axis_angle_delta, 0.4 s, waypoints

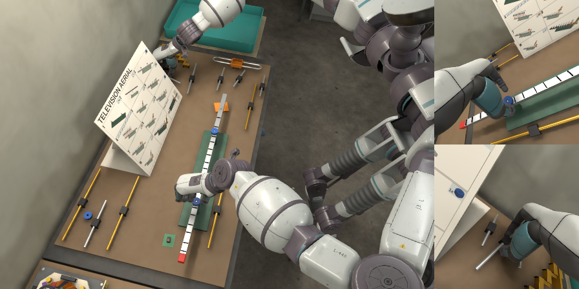R 764 -521 30, 1 0 -100, 97 -24 0, 13, tips 23 34 153, 24 81 154, 9 55 79. L 694 160 104, -1 0 -100, -96 27 1, 25, tips 21 -25 154, 23 -86 154, 9 -55 92. Base. Camera 730 688 1119, -11 -58 -80, -99 13 5

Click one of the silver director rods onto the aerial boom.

right position: 0.1 0.0 -0.1; gripper: 0.0; thumb: 0.7 4.1 -1.7; index: 0.7 -3.9 -1.7; middle: 0.0 0.0 0.0
left position: 0.7 0.0 0.0; rotation: -0.09 -0.99 0.09 0.2; gripper: 0.9; thumb: -0.1 -1.8 -0.3; index: 0.0 0.0 0.0; middle: 0.0 0.0 0.0
base: 0.0 0.0 0.0
